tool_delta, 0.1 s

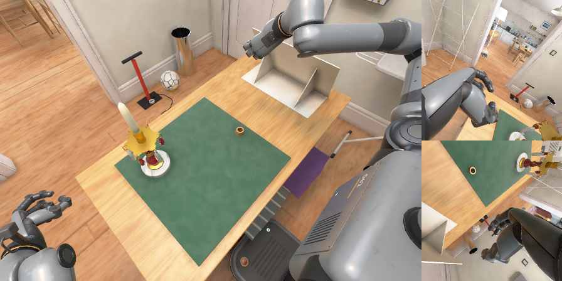R 165 398 642, 8 43 90, -73 64 -25, 45, tips 17 16 124, 26 77 125, 6 77 125, -15 77 121. L -407 498 155, 22 50 84, 97 -15 -16, 11, tips 17 -27 107, 26 -65 109, 6 -44 75, -13 -40 67. Camera 762, -3 84 54, 100 3 0

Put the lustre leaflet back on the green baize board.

R542464536494501493499t500500500i500500500m500500500r500500500 L500500500500500500501t500500500i499501500m500500500r500500500
